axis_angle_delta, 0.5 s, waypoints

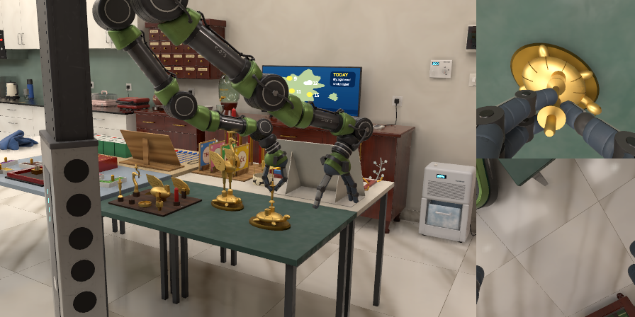R 630 -259 938, 0 0 -100, 100 0 0, 126, tips 0 -75 146, 12 74 147, -12 74 147. L 671 166 871, -6 5 -100, 79 -61 -7, 2, tips 0 11 145, 12 -7 146, -12 -8 147. Base. Camera -312 -1371 1377, 46 86 -21, 88 -47 1

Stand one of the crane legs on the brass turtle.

right position: 0.0 0.0 0.0; rotation: -0.18 -0.98 0.03 0.1
left position: 0.0 0.0 -1.0; gripper: 0.0; thumb: 0.0 -0.8 -0.3; index: 0.0 0.6 -0.2; middle: 0.0 1.0 -0.4
base: 0.0 0.0 0.0
